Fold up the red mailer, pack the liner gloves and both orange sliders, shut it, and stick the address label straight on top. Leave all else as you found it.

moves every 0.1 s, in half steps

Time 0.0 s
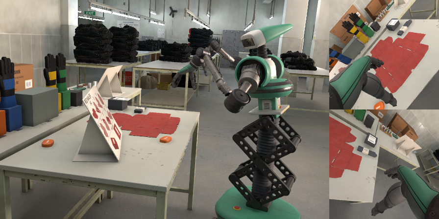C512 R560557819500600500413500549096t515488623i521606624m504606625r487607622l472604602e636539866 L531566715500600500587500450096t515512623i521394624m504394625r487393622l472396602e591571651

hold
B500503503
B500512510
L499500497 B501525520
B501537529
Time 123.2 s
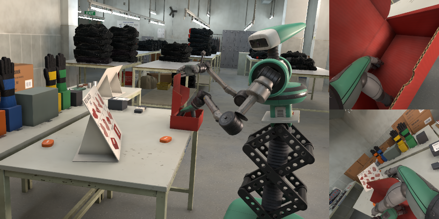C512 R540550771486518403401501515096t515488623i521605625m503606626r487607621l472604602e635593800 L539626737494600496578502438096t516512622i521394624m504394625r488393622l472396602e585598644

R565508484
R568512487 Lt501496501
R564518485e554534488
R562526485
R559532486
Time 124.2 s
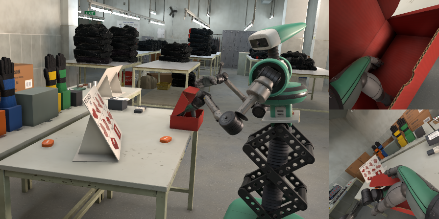C512 R568565764485518403401499515096t515488623i521605625m503606626r488607621l476608600e665608792 L539626737494600496578502438096t515511622i521394624m505393625r488393622l472396602e585597644

R465564508l494493504
R445548514l493495503 Lt502497501
R456528510l492498502
R482510505 Lm500496500
R523490506l501502499 Lm500497500
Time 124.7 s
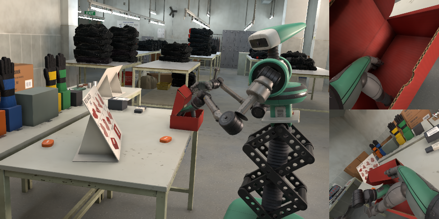C512 R562574766485517403401501515096t515488623i521605625m503606626r489606622l468600605e664609791 L539626737494600496578502437096t515511622i521394624m504390625r488393622l472396602e585598644

R553478513r498502500l503504498 Lt503497501m500499500
R553478538r498502500 Lm500501500
R537482563r499501500 Lm500503500
R526486578l501501499e504488524 Lm500504501
R519488577 Lm500505501
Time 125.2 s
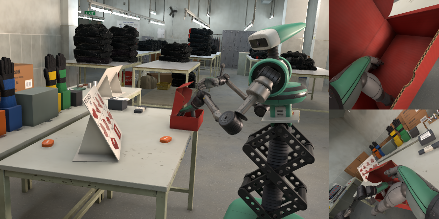C512 R574569780485517403401501515096t515488623i521605625m504606626r487607622l472603603e671607795 L539626737494600495578501437096t515512623i521394624m504389624r488393622l472396602e585597645

R511492549 Lm500506502
hold
R497502501 Li501500500m500507502
Lm500508502
Lm500509502
Lm500510503
Lm500511503
Li500501500
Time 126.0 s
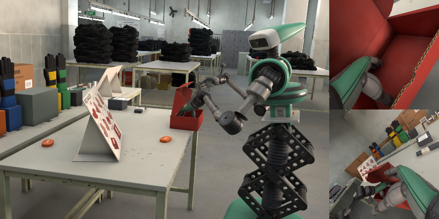C512 R575569784485517403401501515096t515488623i521605625m504606626r487607622l473601604e671606797 L539626737494600496578502437096t515512623i521395624m504390625r488393622l472396602e585597644

Lm500512503
Li500500501m500513503
hold
Lt502496500i500499500m500514502
Lm500515502
hold
Lt502496501m500515503
L503520495t501497501
hold
Lm501513502
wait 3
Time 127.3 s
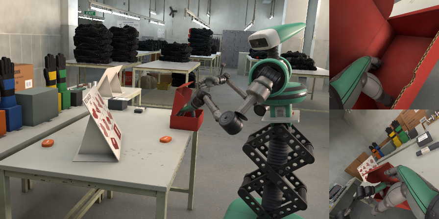C512 R575569784485517403401501515096t515488623i521605625m504606626r487607622l473601604e671606797 L539626737493600496578502437096t516512622i521394624m504394625r488393622l472396602e585597644

hold
hold
hold
Lt500496500
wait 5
Lt500498501m500509502
Lm499508502
Lm499507502
R495502502503500499500 L498522495m499506502
R484510515515498500500 L478522499m500505502
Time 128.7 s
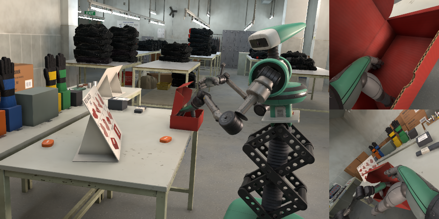C512 R575569784486519403401501515096t515488623i521605625m504606626r487607622l473601604e671606797 L539626737493600496578503437096t515511622i521394624m504399626r488393622l472396602e585597644

R471518529529496500500 L456520504m500504502
R464520534535496501500 L441520508496496494500m499499502
R464522536538496500500 L438522511m498496501
R464522534538496500500 L439522509496496494500m498493501l499498499
R464522534538496500500 L441520508m498491501
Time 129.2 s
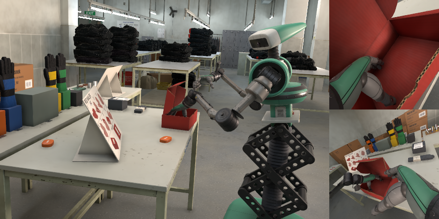C512 R567575793490549414401496510096t515488623i521605625m504606626r487607622l473601604e664599808 L525626741493600496579503438095t515509623i521394624m505404626r488393622l473397603e581595651

R464522534537496501500 L440520510496496494500m497489500l499497498
R464524534539496502500 L439520509t501499500m497487500
R467524533538496500500 L440520510496496494500m498487499
R467522533538496500500 L445520510m498488499l498497498
R465522532537496501500 L463518505m499491499l498496498
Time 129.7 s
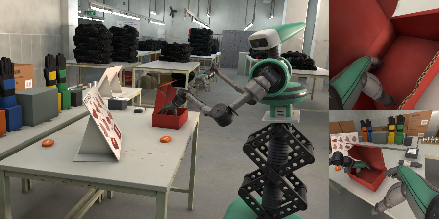C512 R559582803493576435400493503096t515488623i521605625m504606626r487607622l473601604e657591815 L510626744494600495580502440096t515509622i521394624m502392625r488393622l473397603e576591659

R465524532537496501500
R465524532537496501500 Lt501499500m500496500l498495497
R469522530535498501500 Lm501498500
R480514519524498500500 Lm501499500
Lm501500500
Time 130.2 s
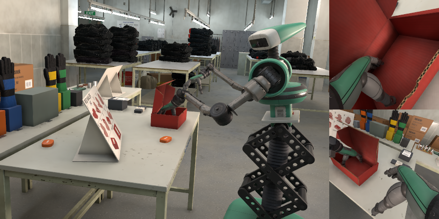C512 R553587810494590457400492498096t515488623i521605625m504606626r487607622l473601604e652585818 L510626744495600495580501440096t515508622i521394624m503389625r488393622l472396602e575591660

Lm501501500
Lm501502500
Lm501503500
Lm502504501
R496502498 Lt502500500
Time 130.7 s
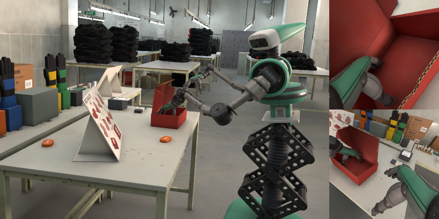C512 R553587810494590458400492498096t515488623i521605625m504606626r487607622l473601604e652585818 L510626744495600495580501440096t515508622i522394624m503389624r488393622l472395602e575591661

R495502497 Lm502505501
Lm502506501l497497498
Lm502507501
R497502501
Lm501507502
Lm501507502
Ll496495497
hold
Lm501506502
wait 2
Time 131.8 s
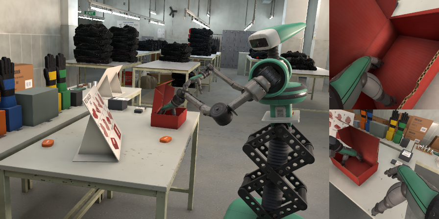C512 R553587810494590458400492498096t515488623i521605625m504606626r487607622l473601604e652585818 L509626744494600495580502440096t516509622i522394624m504393625r488393622l472396602e575591660

L499518497m501506502
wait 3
Ll497495496
hold
hold
Lm500506502
Ll498494496
hold
hold
Ll498493495
hold
Lt503499500
hold
hold
Lt503499501
Ll498493495
hold
Ll498492495
hold
Lm500506501
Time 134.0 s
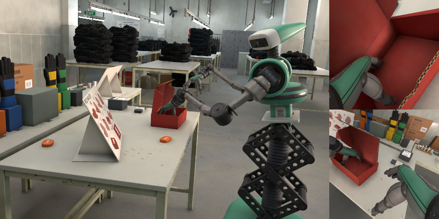C512 R553587810494590458400492498096t515488623i521605625m504606626r487607622l473601604e652585818 L509626744494600496580502440096t515509623i521394624m504393626r488393622l472396602e575591660

L502512496t501490503i499508501m500506500r500503500l499499499
L506484496501496494500t500492502i499510501m500510500r500509500l500506503
L511450494503494493500m500513500r500511500l501509505
L512422499506488496500i500502500m500499500l501506503
L513416500506484496500t500480500i500510501m500501500l500502501
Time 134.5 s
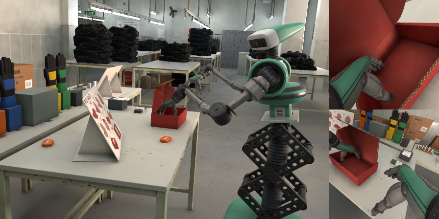C512 R552588810494590458400492498096t515488623i521605625m504606626r487607622l473601604e652585818 L511620744497600497582500443082t516501625i521404625m504404625r488403622l472404606e574590660

L514418502504482495500t499500500i500502501e483478512
L516426499503482497500t500490501i500508501m500507500e483480508
L534446478504488502500t500510499i500496499m500504500
L553468456502494505500m500502500
L564476446502498505500
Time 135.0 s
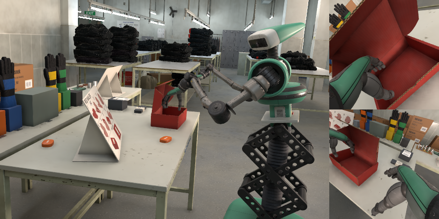C512 R552588810494590458400492498096t515488623i521605625m504606626r487607622l473601604e652585818 L519601740497600501589503455075t515497625i521407625m504406625r488405622l472404607e573588656

L565478444504498506500
L564478446504498506500
L555482442502498505500
L517494424500498500500
L481508408497498497500
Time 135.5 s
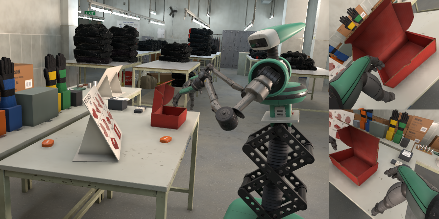C512 R552588810494590458400492498096t515488623i521605625m504606626r487607622l473601604e652585818 L532596723492600504590509458080t515500624i521405625m504406625r488405622l472404607e580591639

L463516399498498495500
L461516398497498497500
L461514398497498497500
L461512398497498497500e532466426
L461514398497498497500
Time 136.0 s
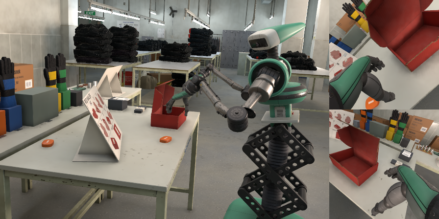C512 R552588810494590458400492498096t515488623i521605625m504606626r487607622l473601604e652585818 L522600696496600502591505459080t515500624i521405625m504406625r488405622l472404607e588585619

L461514398497498497500
L463514399
L463512399499498497500
L463514399498498495500
L465512409
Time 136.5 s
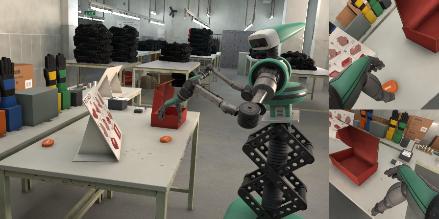C512 R552588810494590458400492498096t515488623i521605625m504606626r487607622l473601604e652585818 L512604669499600501592501460080t515500624i521405625m504406625r488405622l472404607e596577606

L479506446
L493502481
hold
hold
hold
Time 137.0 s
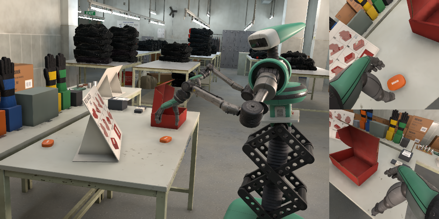C512 R552588810494590458400492498096t515488623i521605625m504606626r487607622l473601604e652585818 L509605662500600500592500460080t515500624i521405625m504406625r488405622l472404607e598576604

hold
L502498501
hold
L503498499
hold
hold
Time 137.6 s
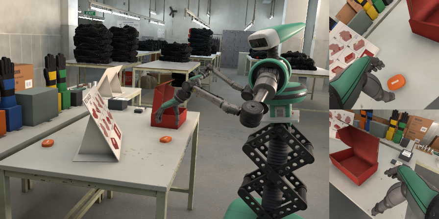C512 R552588810494590458400492498096t515488623i521605625m504606626r487607622l473601604e652585818 L509604662500600500592500460080t515500624i521405625m504406625r488405622l472404607e598576604

L500504500
L497526501500504500500
L493552501500508500500
L490564502500510500500
L490562502500510500500
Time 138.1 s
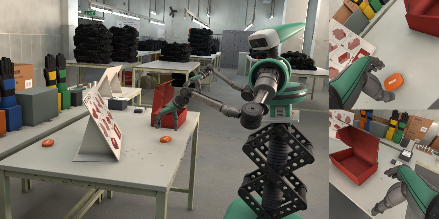C512 R552588810494590458400492498096t515488623i521605625m504606626r487607622l473601604e652585818 L508613662500600500590500456080t515500624i521405625m504406625r488405622l472404607e599579605

L495550502
L499540502
L502534501
L501532498
L500520500
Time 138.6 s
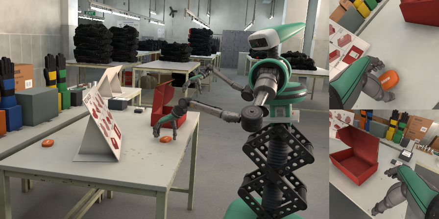C512 R552588810494590458400492498096t515488623i521605625m504606626r487607622l473601604e652585818 L507625663500600500589500454080t515500624i521405625m504406625r488405622l472404607e600582607

hold
hold
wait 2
Lt500496500i500505500m500503500r500503500l500502501
Lt500491500i500510500m500508500r500508500l500507502
Lt500487500i500514500m500512500r500512500l500511502
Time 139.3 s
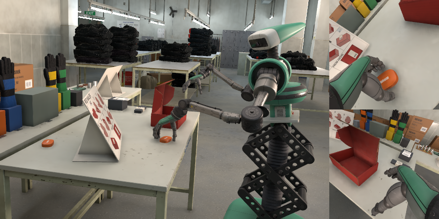C512 R552588810494590458400492498096t515488623i521605625m504606626r487607622l473601604e652585818 L507626663500600500589500454073t515497624i521410625m504409625r488408622l472407608e600583607

Lt500488500i500514500m500512500r500512500l500511501
Lt500489500i500513500m500512500r500512500l500512500
Lt500490500i500512500m500512500r500512500l500512500
Lt500491500i500510500m500512500r500512500l500512500
Lt500499500i500501500m500499500r500505500l500503500
